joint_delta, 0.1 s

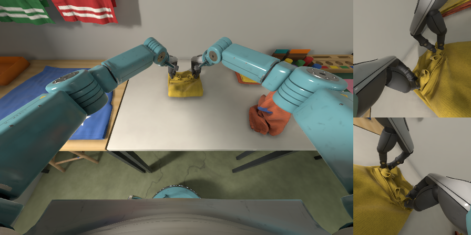R joints 90 18 -83 56 64 -46 22, 731 -100 824, 8 3 -100, 92 37 8, 2, tips 15 34 125, 21 50 126, 8 51 125. L joints 87 5 -76 47 54 -49 25, 730 22 823, 8 -3 -100, -92 37 -9, 0, tips 17 -35 125, 22 -51 126, 8 -50 126. Torso joints 204. Base. Head 0 57. Camera 183 0 1243, 54 0 -84, 0 -100 0

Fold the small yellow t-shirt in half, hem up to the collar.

R500500500500500500499498t501510496i499502499m496506499 L501497501494502501496499t500491496i499497500m496492499 E499500
